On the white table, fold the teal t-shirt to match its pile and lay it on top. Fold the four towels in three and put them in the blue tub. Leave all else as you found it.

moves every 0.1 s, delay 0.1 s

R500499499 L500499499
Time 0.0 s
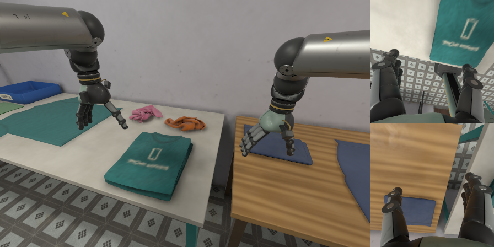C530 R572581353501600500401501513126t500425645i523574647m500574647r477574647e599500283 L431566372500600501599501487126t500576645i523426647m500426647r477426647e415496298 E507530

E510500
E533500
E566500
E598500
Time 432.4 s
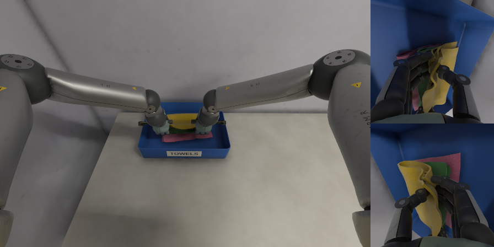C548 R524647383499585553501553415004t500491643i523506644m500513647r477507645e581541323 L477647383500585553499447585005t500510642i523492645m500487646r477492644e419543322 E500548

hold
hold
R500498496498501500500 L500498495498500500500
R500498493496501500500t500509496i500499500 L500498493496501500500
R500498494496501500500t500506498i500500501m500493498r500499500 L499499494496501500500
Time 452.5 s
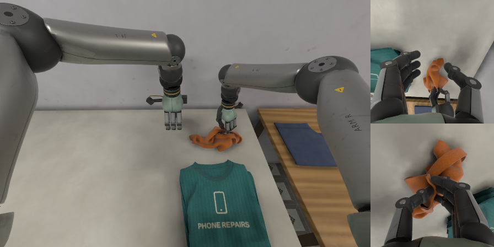C548 R554649379506599491556489418000t500495642i523505644m500512646r477506644e577545324 L493618365500600500500500600049t500534645i523468647m500467647r477467647e436523321 E500548

Ri500498500m500491498r500499500
Rt500506497
Rt500507497r500498500
Ri500499500m500490497
Ri500499500r500498500
Rt500508497
Rt500508496i500499499
R499496499501501500500i500498499r500499500
R499491499501502500500t500509496m500489496r500498500 L498499498
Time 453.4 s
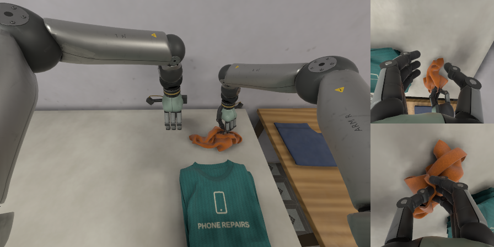C548 R554649379506599491556489418000t500495642i523503643m500512647r477504644e578544324 L493618365500600500500500600049t500534645i523468647m500467647r477467647e436523320 E500548

R499486499501503500500i500499500 L497498498
R499483499501504500500 L496498498
R499481499501504500500i500499500 L496498498
R498479500500504501500m500488496 L495498497
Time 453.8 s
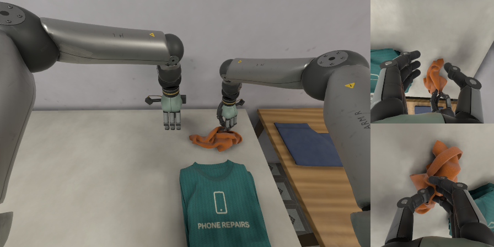C548 R553642380505600493551491415000t500495642i523502643m500512647r477503644e580540323 L491618365500600500500500600049t500534645i523468647m500467647r477467647e435523320 E500548

R498478499500504501500 L495498497
R497477499501504500500 L495498498
R497476499501503500500 L495498498
R497475498501503500500 L494497497
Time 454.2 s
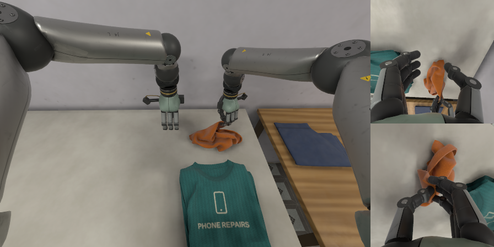C548 R552633380504600493547492412000t500495643i523501643m500512647r477503644e581535322 L489618364500600500500500600049t500534645i523468647m500467647r477467647e433523320 E500548

R496473498501504500500t500509495 L494497497
R496473497500504500500 L494497497
R495473498500504501500 L494497497
R495472498501503501500e495481495 L494497498
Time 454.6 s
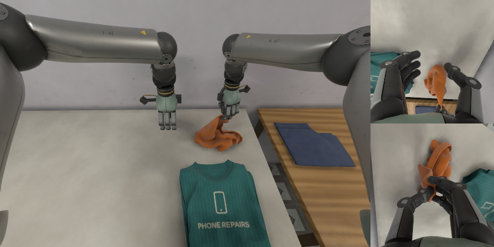C548 R550621380503600494541493409000t500495643i523501643m500512647r477503644e581529320 L487617364500600500500500600049t500534645i523468647m500467647r477467647e430522319 E500548

R495472497501503500500e493478494 L494497498
R495471496501504500500e493481495 L493496497
R495471496501504500500e493482495 L493496497
R494472495500504500500e492483494 L494497498
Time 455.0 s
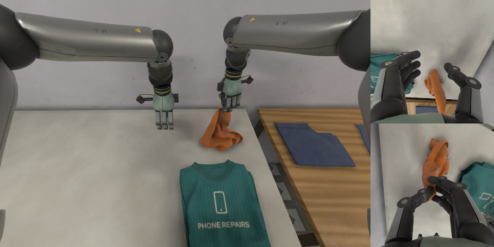C548 R548609379502600496537495407000t500495643i523501643m500512647r477503644e581519317 L484615363500600500500500600049t500534645i523468647m500467647r477467647e428521318 E500548

R494472496500504500500r500499499e491483493 L495497498
R495472496501503501500e492482493 L494496498
R495473495501503501500e493483493 L494496498
R494473495501504500500r500499500 L495496498
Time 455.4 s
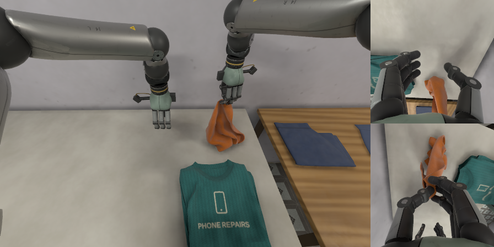C548 R546597377501600497532497405000t500495643i523501643m500512647r477502643e579511313 L482614363500600500500500600049t500534645i523468647m500467647r477467647e426520318 E500548

R495474495501504500500 L496496498
R495476495501504500500e491486493 L495496498
R495477495500503500500e490485491 L495496498
R495478495500503500500e491489494 L496496498
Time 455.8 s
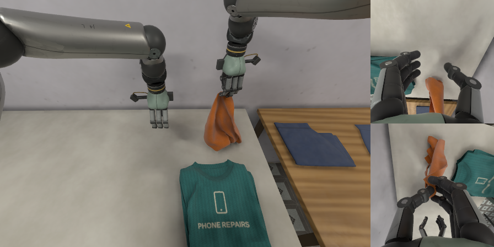C548 R544587376501600498526498404000t500495643i523501643m500512647r477502644e576504309 L480612363500600500499500600049t500534645i523468647m500467647r477467647e424519317 E500548

R496479496501504501500e494492496 L497496499
R497482496501504501500e494492495 L497497499
R498483496501504500500e493491494 L497497499
R497485496501504500500e493492495 L497497498
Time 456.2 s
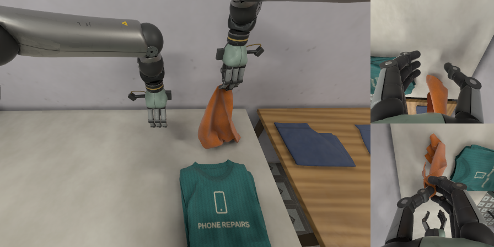C548 R542579375500600499520499402000t500495643i523501643m500512647r477502644e575499306 L478611363500600500500500600049t500534645i523468647m500467647r477467647e423519316 E500548

R497488496e494494497 L498497498
R499494497500501500500e495499499
hold
hold
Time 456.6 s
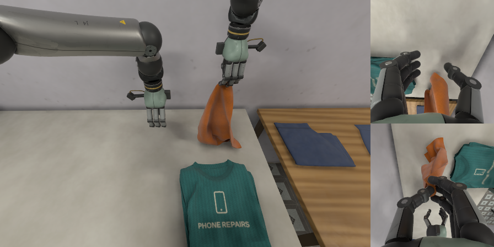C548 R542576374500600500518500402000t500495643i523501643m500512647r477502644e574497305 L478611363500600500500500600049t500534645i523468647m500467647r477467647e423518316 E500548

hold
hold
hold
hold
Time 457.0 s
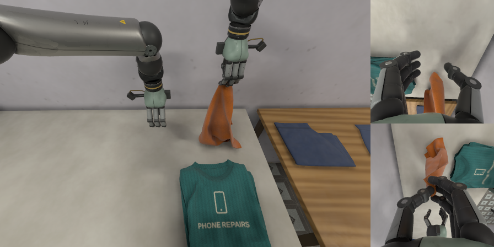C548 R542576374500600500518500402000t500495643i523501643m500512647r477502644e574497305 L478611362500600500500500600049t500534645i523468647m500467647r477467647e422518316 E500548

hold
hold
hold
hold
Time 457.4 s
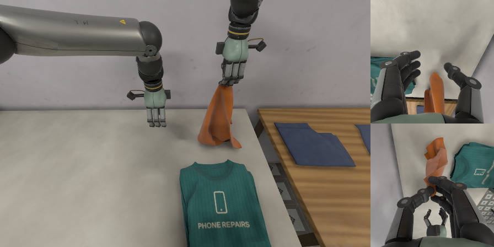C548 R542576374500600500518500402000t500495643i523501643m500512647r477502644e574497305 L478611363500600500500500600049t500534645i523468647m500467647r477467647e422518316 E500548

hold
hold
hold
hold
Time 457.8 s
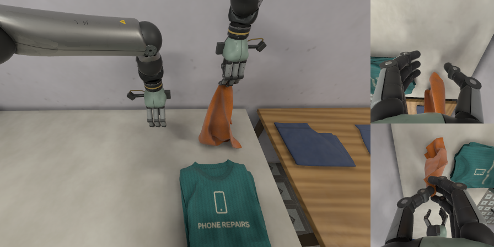C548 R542576374500600500518500402000t500495643i523501643m500512647r477502644e574497305 L478611363500600500500500600049t500534645i523468647m500467647r477467647e422518316 E500548

hold
hold
hold
hold
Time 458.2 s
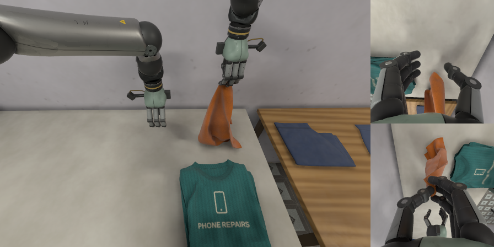C548 R542576374500600500518500402000t500495643i523501643m500512647r477502644e574497305 L478611362500600500500500600049t500534645i523468647m500467647r477467647e422518316 E500548

hold
hold
hold
hold
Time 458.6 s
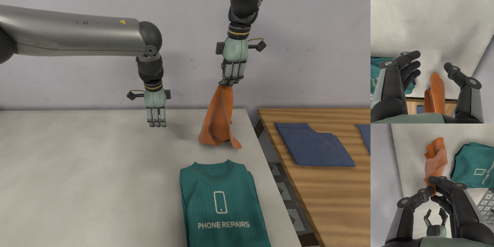C548 R542576374500600500518500402000t500495643i523501643m500512647r477502644e574497305 L478611362500600500500500600049t500534645i523468647m500467647r477467647e422518316 E500548

hold
R500497498 L498498497501498499500
R499494498 L497497495502497497500
R499492498 L496496494503497497500
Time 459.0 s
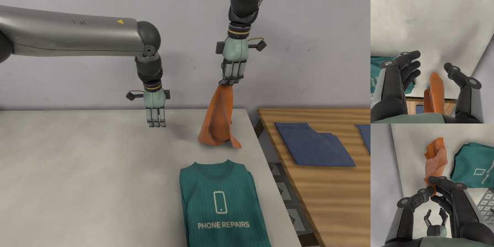C548 R541575374500600500518500402000t500495643i523501643m500512647r477502644e573497304 L477610362502600501497499600049t500534645i523468647m500467647r477467647e419518315 E500548

R499492498500501500500 L496496493502497497500
R499491498500507500500 L496495493502497497500
R499491497500513500500e494497499 L496495492502497497500
R499490497500515500500e493495497 L496495492502497497500
